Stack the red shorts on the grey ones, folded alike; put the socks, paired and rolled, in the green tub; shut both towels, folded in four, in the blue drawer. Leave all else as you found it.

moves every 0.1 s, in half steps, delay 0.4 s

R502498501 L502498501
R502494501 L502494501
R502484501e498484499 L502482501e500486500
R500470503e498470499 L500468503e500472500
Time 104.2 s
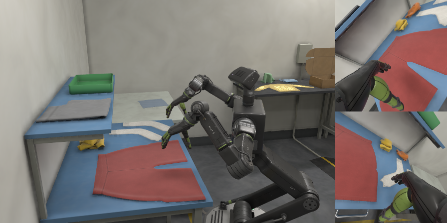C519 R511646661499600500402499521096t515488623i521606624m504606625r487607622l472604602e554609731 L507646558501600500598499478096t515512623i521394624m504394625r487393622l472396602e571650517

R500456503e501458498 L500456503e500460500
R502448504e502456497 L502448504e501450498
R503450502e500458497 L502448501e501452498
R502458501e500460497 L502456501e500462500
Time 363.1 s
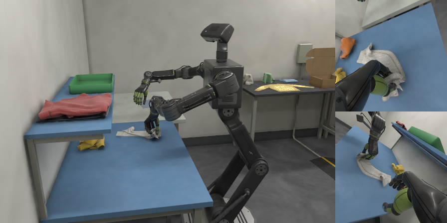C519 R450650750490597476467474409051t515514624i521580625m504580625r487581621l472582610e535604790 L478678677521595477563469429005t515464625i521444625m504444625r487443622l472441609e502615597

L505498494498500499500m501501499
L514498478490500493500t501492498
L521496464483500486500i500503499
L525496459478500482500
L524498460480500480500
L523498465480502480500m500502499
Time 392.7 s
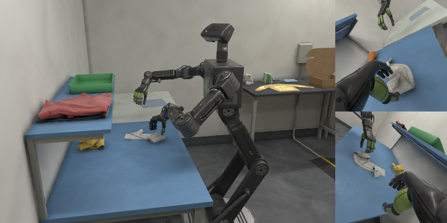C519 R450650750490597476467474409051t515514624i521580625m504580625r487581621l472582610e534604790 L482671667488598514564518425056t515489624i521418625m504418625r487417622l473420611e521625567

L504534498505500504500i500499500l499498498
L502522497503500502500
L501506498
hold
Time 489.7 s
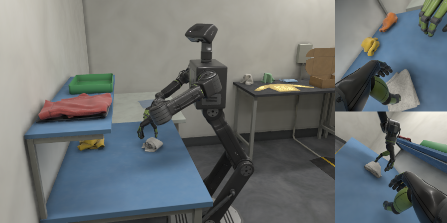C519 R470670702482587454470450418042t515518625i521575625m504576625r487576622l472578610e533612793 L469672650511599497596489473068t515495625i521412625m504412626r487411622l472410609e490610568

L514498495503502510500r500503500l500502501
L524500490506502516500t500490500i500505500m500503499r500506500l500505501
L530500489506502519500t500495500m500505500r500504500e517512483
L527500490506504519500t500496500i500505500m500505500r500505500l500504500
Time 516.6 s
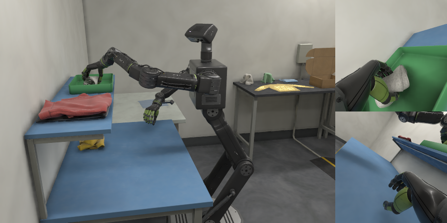C519 R470670702482587454470450418042t515518625i521575625m504576625r487576622l472578610e533611793 L390589658472596509591529471054t515487624i521419625m504418625r488418622l472415610e476571591

L502494497t500505500i500495500m500495500r500495500l500496499
L504494498498500496500r500496500l501497499
L504494498498500496500t501505500i500496500m500496500r500496500l500496499
L504494498498500496500t501504500i500496500m500496500r500496500l500496499
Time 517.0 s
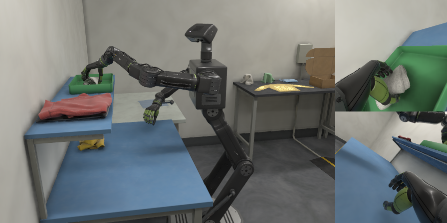C519 R470670702482587454470450418042t515518625i521575625m504576625r487576622l472578610e533611793 L390589658476597507592525471064t514493624i521414625m504414625r487413622l472412609e476570593

L504496498498500496500t500505500i500496500m500496500r500496500l500496498
L502496497501500496500t500504500i500496500m500496500r500496500l500497499
L502496497501500496500t500504500i500496500m500496500r500496500l500496498
L504494498498500496500t500504500i500495500m500495500r500496500l499494498
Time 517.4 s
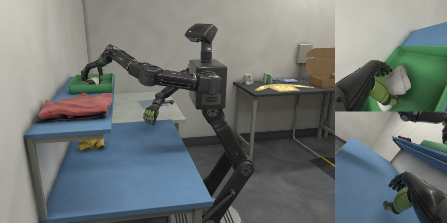C519 R470670702482587454470450418042t515518625i521575625m504576625r487576622l472578610e533611793 L390589658479598506593522471072t515497624i521409625m504409625r487409622l473408608e476569595

L504492498498500496500t500504500i500495500m500495500r500495500l499495498
L504476498t500504500i500496500m500495500r500495500l499495498
L507458497t500503500r500497500
L510442497
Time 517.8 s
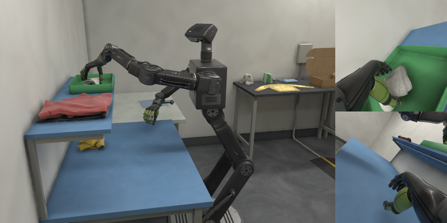C519 R470670702482587454470450418042t515518625i521575625m504576625r487576622l472578610e533611793 L390588658483598506594518470084t515503624i521403625m504404625r487403622l473404607e475568597

L511432495
L516420492l500499499
L522418494
L516446494
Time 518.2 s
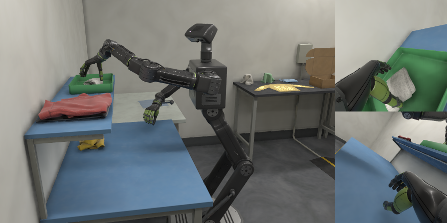C519 R469670702482587454470450418042t515518625i521575625m504576625r487576622l472578610e533611793 L391583658484599505594517470094t515508624i521399625m504399625r487398622l472400605e476565600

L508482496
hold
hold
L502498497
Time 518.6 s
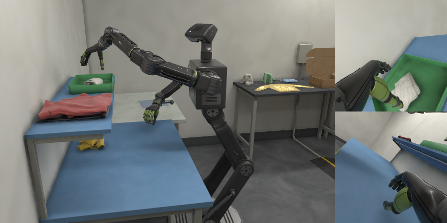C519 R470670702482587454470450418042t515518625i521575625m504576625r487576622l472578610e533611793 L394566657484599505594517470095t515508624i521398625m504398625r487398622l472402606e478557604

hold
L526494499t500496501i500503501m500502501r500502500l500498499e506496477
L564492497500500503500t500490502i500506501m500503500e509496440
L591490494t500493501i500504501r500503500l500499500e516498423
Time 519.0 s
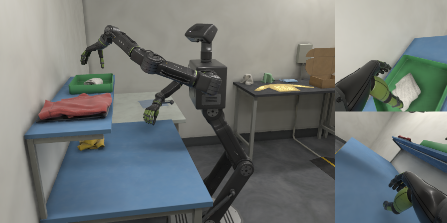C519 R469670702482587454470450418042t515518625i521575625m504576625r487576622l472578610e533611793 L394565657484599505594517470095t515508624i521398625m504398625r487398622l472402606e478556604

L599492493500500503500t500501500i500500499m500501500r500501500
L602494495502500501500t500497500i500502500m500502500r500503500l499501500
L598496497502500501500t500504499i500499499r500501500l499500500
L594502499t500495501i500503501m500502500r500505500l500502501
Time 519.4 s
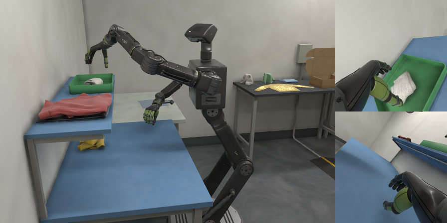C519 R469670702482587454470450418042t515518625i521575625m504576625r487576622l472578610e533611793 L402564657483598505594518471086t515503625i521403626m504400625r487400622l473402606e479555598

L593512501500502497500t500504499i500500499r500501500l500502501
L593528501499502494500t500499499i500505500m500505500r500504500l501504502e514500471
L587552499499500492500i500503500m500505500r500504500l500501501e510506473
L571568497497500490500t500498499i500504500m500505500l500503501
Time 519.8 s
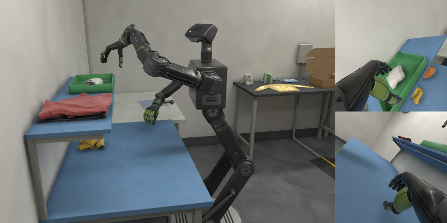C519 R470670702482587454470450418042t515518625i521575625m504576625r487576622l472578610e533611793 L421564656480598506594520471083t515501626i521404626m504402625r487402622l472403606e483555583

L545576496499500492500t500496500i500503500m500503500r500503500
R496496502500504500500t500499500i500502500m500501500r500501500l500501500 L523580492t500495500m500503500r500502500
R475486514504514498500 L511584491t500486501i500506501m500504500
R458478524505522496500t500497500i500503500m500503500r500503500l500503500 L511590491t500499500i500501500m500501500l499498499
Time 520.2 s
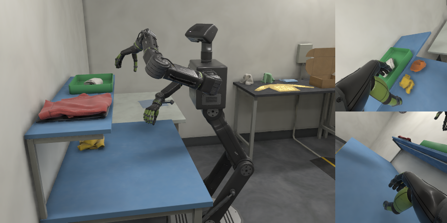C519 R470670702482587454470450418042t515518625i521575625m504576625r487576622l472578610e533611793 L442573656484599505594517471079t515501624i521407626m504407625r487407622l472405607e486556576

R451474527505526496500t500498500 L509596491t500494500i500504500m500502500r500501500e498550482
R454478523505526496500t500497500i500503500m500503500r500503500l500503500 L509596491t500503499i500499499m500501500r500502500e500550483
R458482514504522498500r500502500 L507584490m500501500e501544488
R463484510504520498500 L506574492t500503500i500498500r500501500
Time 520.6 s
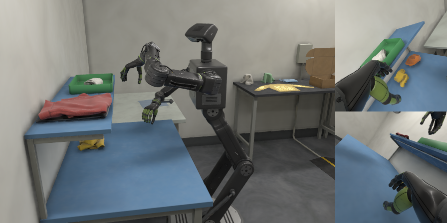C519 R466668704480588457464452420044t515517625i521577625m504576625r487577622l472579610e533610793 L447591655486599504594514470066t515493625i521412626m504411625r487409622l473411609e486564571

R465486507504518498500t500497500i500502500m500502500r500503500l500502500 L504568491t500501500l500497499
R469486502503516500500r500502500 L504560491
R472490497501512498500 L504554491
R472490497502512497500t500498500i500502500m500502500r500502500l501502500 L504552491i500501500
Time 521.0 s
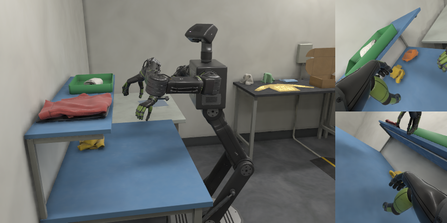C519 R455664709475590463449456426050t515515625i521580625m504579625r487580622l472582610e528604795 L448611653486599504594514470067t515494624i521412625m504412625r488411622l473412610e486575567

R462488498504516498500 L500564483501500506500e513538482
R451488497504518498500t500498500i500502500m500502500r500502500l500502500 L496582475503500510500e523552472
R442486495502520497500t500497500i500503500m500503500r500503500l500502500 L491592464503500512500e532560466
R439486493502520497500t500498500i500502500r500502500 L483592456505500514500e540560465
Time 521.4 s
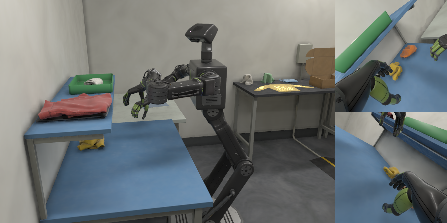C519 R448662710473591468441458431054t515512625i521581625m504581625r487582622l472584610e524602794 L449625652487599504594514470068t515494624i521411625m504412625r488411622l473411609e486583565

R439486493505520496500t500497500i500503500m500503500r500503500l500503500 L473578451505500514500e543550464
R437488492504520498500 L467560449505500514500e541534468
R435490490504520498500t500496500i500503500m500503500r500503500l500503499 L453544446505500514500
R435490490504520498500 L436532442503500512500
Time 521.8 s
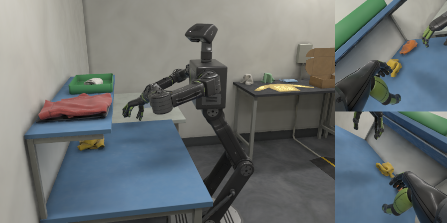C519 R436660709472592473431461439059t515510625i521584625m504584625r487585622l472587610e521610791 L447643646480598506593521470067t515494624i521412625m504412625r488411622l473411609e491594560

R456492493503514500500 L448518455503498510500
R484496496 L480504480
L500496497500500503500
hold
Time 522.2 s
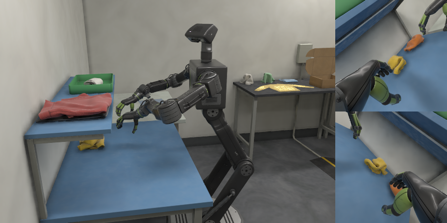C519 R422658708471594480421465449065t515507625i521587625m504587625r487587622l473588609e512618784 L437656635470595510591531471067t515494624i521412625m504412625r488411622l473411609e500602553

R504498501500500500500
hold
hold
L500500500
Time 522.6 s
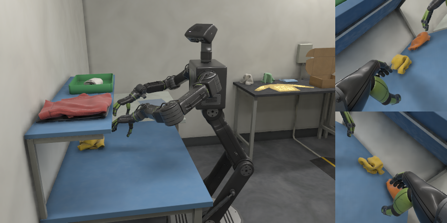C519 R418657707470594482419465452067t515505625i521587625m504588625r487588622l473588609e508621780 L432657631467594510589534472067t515494624i521412625m504412625r488411622l473411609e502603551

hold
L502498501
hold
hold
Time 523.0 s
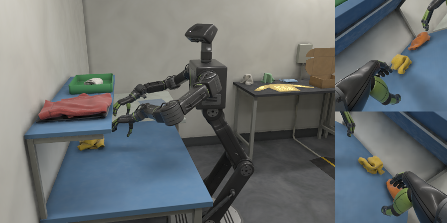C519 R418658707471594482419466452067t515505625i521587625m504588625r487588622l473588609e508621780 L432658631467594510589534472067t515494624i521412625m504412625r488411622l473411609e502603551

R502498501
R504498505 B500501502
R505498514500502500500 B500501505
R509498519500504500500 B500502508
R511496525500506500500 B501503511
R511496533500506500500 B501504514
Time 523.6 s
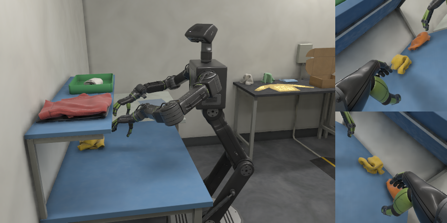C519 R418658708470594482419466452067t515505625i521587625m504588625r487588622l473588609e508621780 L431658631467594510590534472067t515494624i521412625m504412625r488411622l473411609e502604551

R510498537502506501500 B501504516
R514498542500506500500 B500505518
R518496547500508500500 B500505520
R518496550500508500500 B501505521
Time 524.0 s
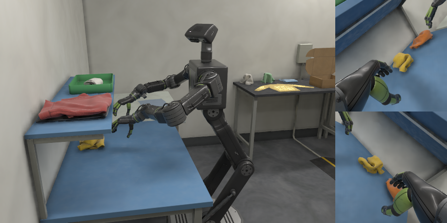C519 R418657708470594482419466453067t515505625i521587625m504588625r487588622l473588609e508619780 L432658627467594509590535474067t515494624i521412625m504412625r488411622l473411609e505604549

R519498553500508500500 B501506522
R516498553500508500500 B501506522
R517498552500510500500 B501506522
R517496552502510501500 B501506522
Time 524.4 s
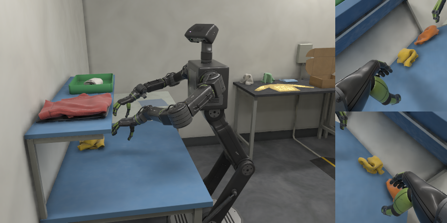C519 R418657708470594482419465452067t515505625i521587625m504588625r487588622l473588609e508615781 L435658617466594507592535479067t515494624i521412625m504412625r488411622l473411609e511604544

R518498550503508500500 B501506521
R516496546500508500500 B501505520
R514498545500508500500 B501505519
R514498539500506500500 B500504517
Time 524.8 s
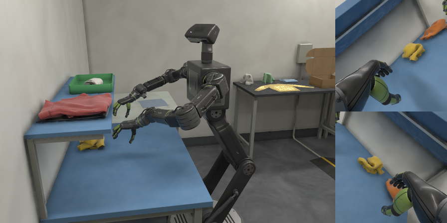C519 R418658708470594482419465453067t515505625i521588625m504588625r487588622l473588609e506608781 L438658606466594505593534486067t515494624i521412625m504412625r488411622l473411609e519604539

R511498533500504500500 B500504514
R510496527500504500500 B501503511
R509498521500504500500 B501502509
R506498512 B500502506
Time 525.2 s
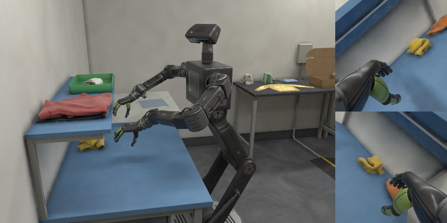C519 R418658707470594483419466452067t515505625i521588625m504588625r487588622l473588609e504600779 L442658597466594503593534491067t515494624i521412625m504412625r488411622l473411609e527604534

hold
R504496501
hold
hold
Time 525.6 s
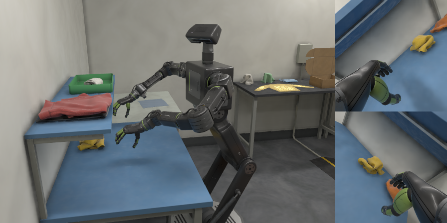C519 R417658707470594482419465452067t515505625i521588625m504588625r487588622l473588609e502593778 L444658592466594502594534494067t515494624i521412625m504412625r488411622l473411609e531604532

hold
R503498500
hold
hold
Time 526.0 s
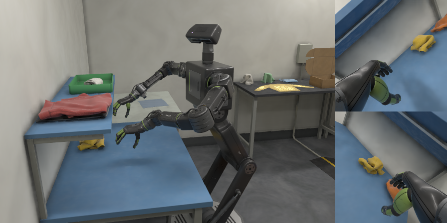C519 R418657707470594482419465452067t515505625i521588625m504588625r487588622l473588609e502592778 L444658592466594502594534494067t515494624i521412625m504412625r488411622l473411609e532604531

R480506476499506502500i500499500r500497500l500499500
R456514451498510506500t501510500i500494500m500497500r500494500l500496500
R446518441498512506500t500504500i500495500m500495500r500495500l500498500
R445516443498512506500t500509500i500495500r500495500l499496499
R444516445498512506500t500503500i500495500m500495500r500495500
R443516449498512506500t500503500i500495500m500495500r500495500l499496498
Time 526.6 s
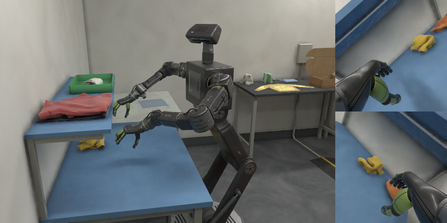C519 R416658706470594482419465454067t515505625i521587625m504588625r487588622l473588610e501597777 L444658592466594502594535494067t515494624i521412625m504412625r488411622l473411609e532604531

R441514452499512504500t500503500i500495500m500495500r500495500l500500499
R438514456499512504500t500504500i500495500m500495500r500495500l500497500
R436516456499512502500i500495500m500495500r500496500l500497500e455538426
R434516458500512500500t500504500i500495500m500495500r500496500l500496500e455528423
